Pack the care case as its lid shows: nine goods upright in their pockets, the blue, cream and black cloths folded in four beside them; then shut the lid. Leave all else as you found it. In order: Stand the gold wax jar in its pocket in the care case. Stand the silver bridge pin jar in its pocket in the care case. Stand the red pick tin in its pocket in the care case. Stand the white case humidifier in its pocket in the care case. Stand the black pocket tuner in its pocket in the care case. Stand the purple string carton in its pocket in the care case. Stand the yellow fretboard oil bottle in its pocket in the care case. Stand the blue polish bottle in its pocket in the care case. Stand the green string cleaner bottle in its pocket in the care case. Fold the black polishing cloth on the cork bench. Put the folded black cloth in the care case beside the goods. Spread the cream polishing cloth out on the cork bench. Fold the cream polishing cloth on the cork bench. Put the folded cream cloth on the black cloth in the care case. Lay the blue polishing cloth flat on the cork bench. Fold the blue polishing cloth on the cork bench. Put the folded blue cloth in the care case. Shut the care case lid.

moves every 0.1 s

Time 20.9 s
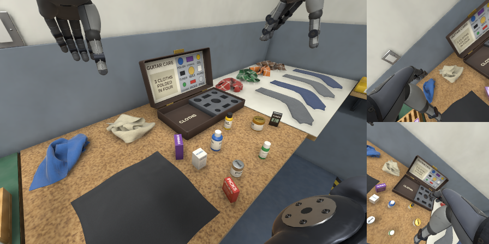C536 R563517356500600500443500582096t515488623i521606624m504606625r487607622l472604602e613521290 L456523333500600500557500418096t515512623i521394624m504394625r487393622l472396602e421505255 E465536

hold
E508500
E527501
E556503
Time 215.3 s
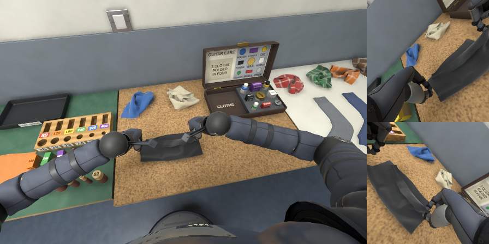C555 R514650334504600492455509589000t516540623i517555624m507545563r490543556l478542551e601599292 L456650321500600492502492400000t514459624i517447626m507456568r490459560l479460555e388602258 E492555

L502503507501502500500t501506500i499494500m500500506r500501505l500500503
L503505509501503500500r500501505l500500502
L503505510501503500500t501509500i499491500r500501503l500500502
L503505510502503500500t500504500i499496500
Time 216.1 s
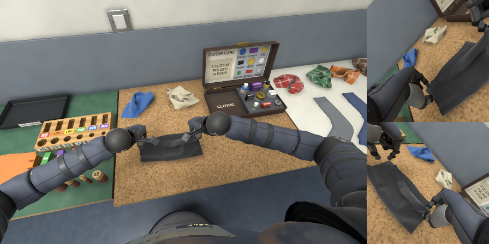C555 R514650334504600492455509589000t516540623i517555624m507545563r490543556l478542551e601599292 L459655330500600496494496400009t515470624i515436625m507456574r491460566l478461559e390603260 E492555

L503505511502503500500t500507500i499493500
L503505510502503500500t500502500i500498500
L503505510502503500500t500507500i500493500
L503505510502503500500t500502500i500498500
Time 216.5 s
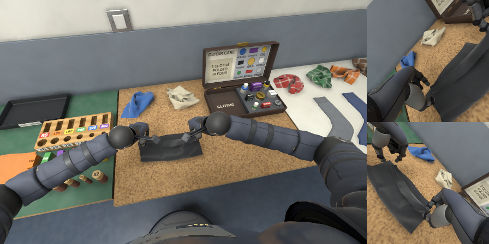C555 R514650334504600492455509589000t516540623i517555624m507545563r490543556l478542551e601599292 L460657334500600498489498401017t515475624i515431625m507456574r491460566l478461559e392604262 E492555

L502505508501503500500t500507500i500492500
L502505506501503499500
L501506506501503499500i500496500
L501509505
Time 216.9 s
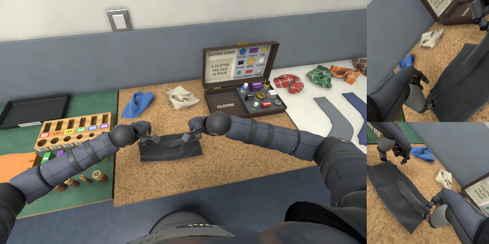C555 R514650334504600492455509589000t516540623i517555624m507545563r490543556l478542551e601599291 L461659337500600499484499401027t515482624i515423626m507456574r491460566l478461559e393604263 E492555

L501511505
L501513502
L501513501
L500513500
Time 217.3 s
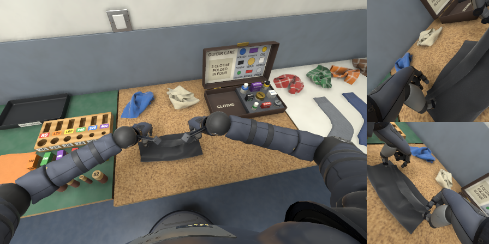C555 R514650334504600492455509589000t516540623i517555624m507545563r490543556l478542551e601599291 L461664339500600500484500401027t515482624i515424626m507456574r491460566l478461559e395606263 E492555

L500512500
L500509500
L500505500
L500502500
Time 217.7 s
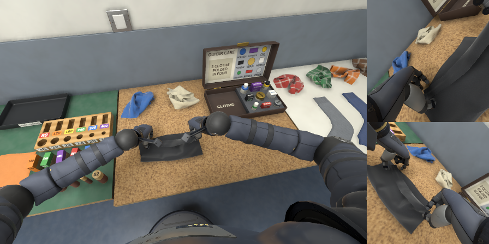C555 R514650334504600492455509589000t516540623i517555624m507545563r490543556l478542551e601599292 L461668339500600500484500401027t515482624i515424626m507456574r491460566l478461559e396607263 E492555

hold
hold
Lt501499500i500501500
Lt500497500i500504500
Lt501491499i501510499m500500498r500499499l501500499
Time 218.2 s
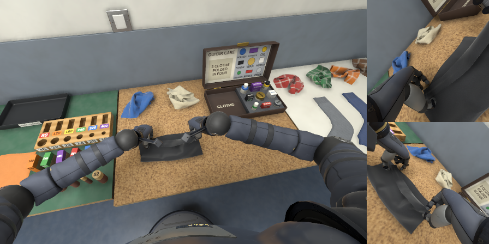C555 R514650334504600492455509589000t516540623i517555624m507545563r490543556l478542551e601599292 L461668339500600500484500401024t515480624i515426626m507456574r491460566l478461559e396607262 E492555

Lt500496500i500504499m499500500r499500500l501500500
Lt500501500i500501500m500500501
Lt500501500i500501500r500500501
Lt500496499i500506499m500500499r500500499l500500499
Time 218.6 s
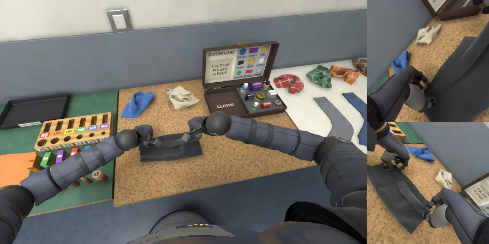C555 R514650334504600492455509589000t516540623i517555624m507545563r490543556l478542551e601599292 L461668339500600500484500401020t515478624i516430625m507456574r490460566l479461559e396607262 E492555

Lt500498500i500501500m499500500r500500501l500500501
Lt501489498i501510498m500500498r500500499l500500499
Lt500500501i500498501m500500501r500500501l500500501
Lt500494499i500506499m501500500r500500499l500500499
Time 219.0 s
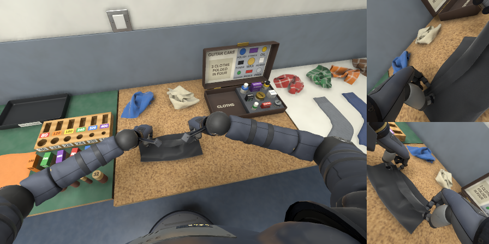C555 R514650334504600492455509589000t516540623i517555624m507545563r490543556l478542551e601599292 L461668339500600500484500401011t516472623i516435625m506457573r490460566l479461559e396607262 E492555

Lt499502501i499497501m500500502r500500501l500500501
Lt500496499i500505499m499500500r500499500l501500500
Lt501489497i502512497m500500497r500499498l501500498
Lt500499500i500501500m500499500r500499500l501500500
Lt501493499i501506499m500500499r500500499l500500499
